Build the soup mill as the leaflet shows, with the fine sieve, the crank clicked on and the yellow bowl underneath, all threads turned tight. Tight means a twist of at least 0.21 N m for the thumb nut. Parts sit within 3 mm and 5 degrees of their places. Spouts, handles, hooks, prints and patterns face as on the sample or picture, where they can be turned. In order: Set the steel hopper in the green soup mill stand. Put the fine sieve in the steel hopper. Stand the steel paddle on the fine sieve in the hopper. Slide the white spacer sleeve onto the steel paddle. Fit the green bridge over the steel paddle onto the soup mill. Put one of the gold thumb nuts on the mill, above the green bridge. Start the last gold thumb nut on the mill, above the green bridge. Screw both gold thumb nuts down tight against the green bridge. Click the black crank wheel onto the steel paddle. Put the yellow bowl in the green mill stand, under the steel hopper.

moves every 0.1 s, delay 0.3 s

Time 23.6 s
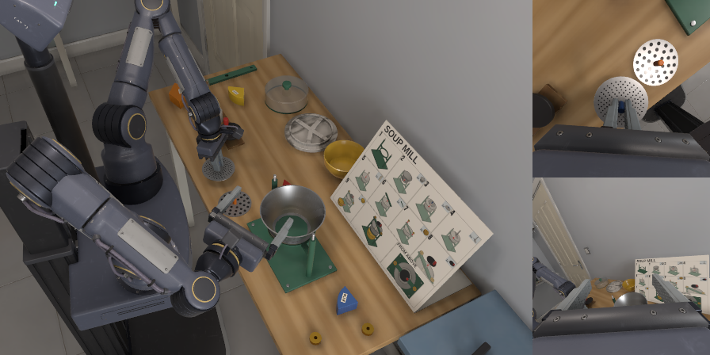C550 R501702402550507586584520450110e414656382 L467790506510599497465500406011e426690563

L517458462
L519460462e524493482
L520461460499501500500
R499499500 L522463460
L524465460500501500500
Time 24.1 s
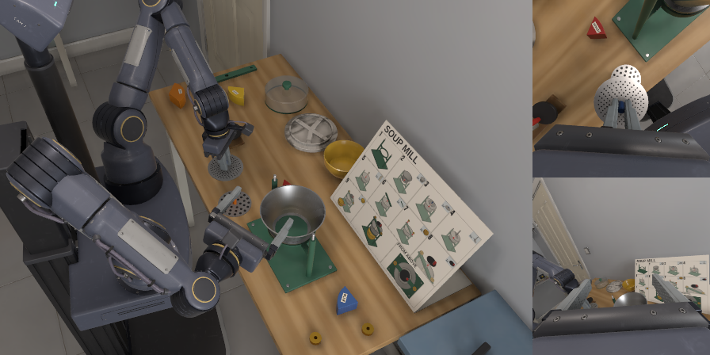C550 R501702402550507586584520450110e414656382 L476768486510599497464500407011e435681552

L527469460
L530473460500501499500
L534480461e538508469
L538489464500501499500
L541498467
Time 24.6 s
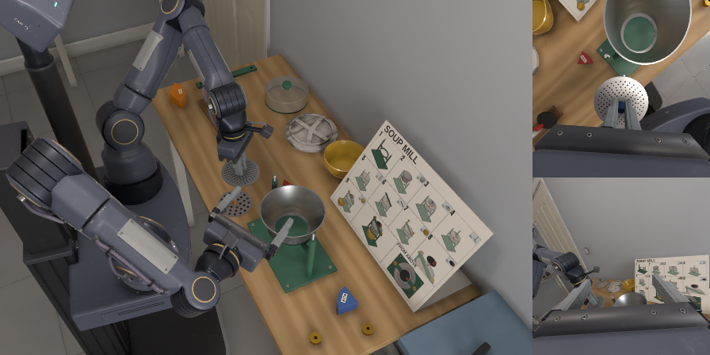C550 R501702402550507586584520450110e414656382 L489751465509600496462500407011e452680538

L542508472
L540515478499501499500
L535520485
L528519492
L520516496
